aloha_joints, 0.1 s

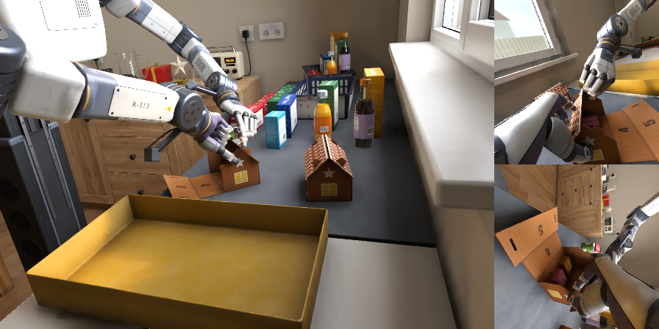R joints 61 39 -101 107 76 -19 -77, 438 15 79, 55 37 -75, -56 83 -1, 0, tips 16 32 124, 18 43 123, 7 45 63, -10 43 56, -22 42 51. L joints 25 58 -67 110 84 -8 -16, 419 103 71, 3 -52 -85, -72 57 -38, 52, tips 16 -2 125, 16 -93 126, 6 -44 74, -10 -40 66, -22 -39 60. Torso joints 751. Base. Camera 678 -716 369, -25 89 -38, 97 23 -9
[0.437, 1.007, -1.177, 1.917, 1.472, -0.143, -0.275, 0.54, 0.016, -0.002, 0.125, 0.016, -0.093, 0.126, 0.006, -0.044, 0.074, -0.010, -0.040, 0.066, -0.022, -0.039, 0.060, 1.061, 0.672, -1.757, 1.860, 1.322, -0.329, -1.337, 0.00, 0.016, 0.032, 0.124, 0.018, 0.043, 0.123, 0.007, 0.045, 0.063, -0.010, 0.043, 0.056, -0.022, 0.042, 0.051, 0.751, 0.000, 0.000, 0.000]

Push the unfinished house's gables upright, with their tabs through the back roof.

[0.437, 1.009, -1.186, 1.913, 1.513, -0.141, -0.317, 0.56, 0.017, 0.002, 0.124, 0.017, -0.089, 0.127, 0.006, -0.044, 0.074, -0.010, -0.040, 0.067, -0.022, -0.039, 0.060, 1.060, 0.661, -1.767, 1.839, 1.355, -0.322, -1.365, 0.00, 0.021, 0.050, 0.118, 0.020, 0.030, 0.116, 0.007, 0.045, 0.063, -0.010, 0.043, 0.056, -0.022, 0.042, 0.051, 0.750, 0.000, 0.000, 0.000]
